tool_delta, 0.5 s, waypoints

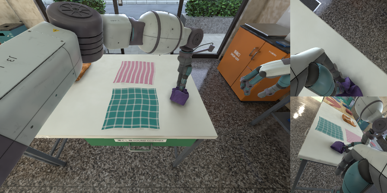R 459 335 325, 0 100 0, -93 0 38, 31, tips 21 32 153, 30 83 155, 6 84 154. L 204 434 457, -19 69 -70, -19 -72 -67, 0, tips 21 -47 154, 32 -65 156, 6 -63 153. Base. Head 0 48. Camera 1272, 0 74 67, 100 0 0

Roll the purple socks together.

R500500500500500500499t500500500i500500500m500500499 L500499497505500500526t501515499i498481500m500480501 B500500500
